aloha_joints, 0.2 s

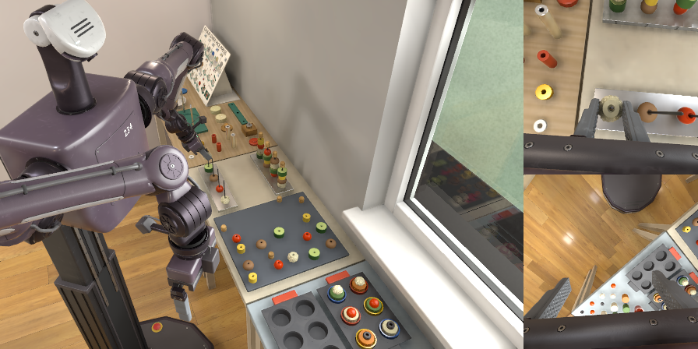R joints -25 137 43 125 -70 38 160, 389 -213 478, 0 0 -100, 0 100 0, 110. L joints -7 90 -111 87 51 -16 -53, 43 633 97, 39 32 -86, 62 -78 0, 30. Torso joints 932. Base. Camera 636 -639 1166, -21 73 -65, 96 27 0
[-0.115, 1.579, -1.936, 1.514, 0.894, -0.278, -0.918, 0.28, -0.434, 2.385, 0.759, 2.179, -1.214, 0.658, 2.784, 1.00, 0.932, 0.000, 0.000, 0.000]

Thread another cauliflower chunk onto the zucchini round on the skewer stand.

[-0.114, 1.479, -1.923, 1.405, 0.863, -0.287, -0.879, 0.22, -0.434, 2.387, 0.760, 2.178, -1.215, 0.660, 2.785, 1.00, 0.931, 0.000, 0.000, 0.000]
